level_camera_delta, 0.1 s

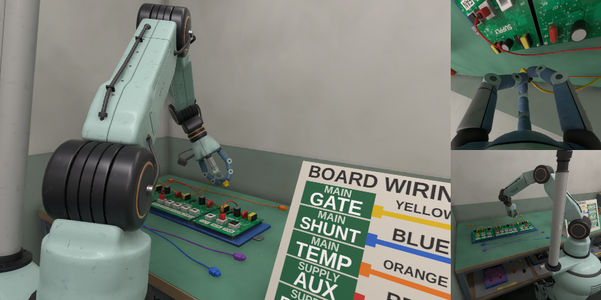R -3 283 982, 50 86 -9, 2 9 100, 5, tips 0 -4 140, 13 2 145, -15 2 145. Base. Camera 401, 0 19 98, 100 -1 0

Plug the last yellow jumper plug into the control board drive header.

R464495501528511503498t500507496i475491484m526492484
